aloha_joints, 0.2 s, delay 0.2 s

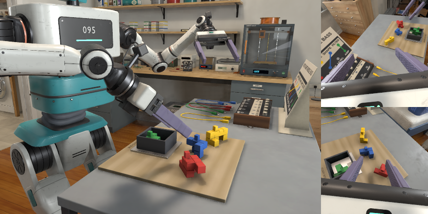R joints 82 47 -90 107 -88 37 -11, 516 -24 119, 30 70 -65, 92 -39 0, 70. L joints -19 60 59 106 109 -89 139, 400 447 254, 63 -54 -56, -68 -73 -6, 128. Torso joints 317. Base. Camera 855 -522 336, -60 76 -27, 78 62 1
[-0.323, 1.054, 1.034, 1.857, 1.896, -1.560, 2.426, 1.00, 1.437, 0.820, -1.572, 1.868, -1.543, 0.654, -0.189, 0.54, 0.317, 0.000, 0.000, 0.000]

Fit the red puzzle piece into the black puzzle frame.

[-0.322, 1.056, 1.035, 1.857, 1.897, -1.561, 2.427, 1.00, 1.452, 0.779, -1.640, 1.871, -1.931, 0.618, 0.311, 0.54, 0.316, 0.000, 0.000, 0.000]
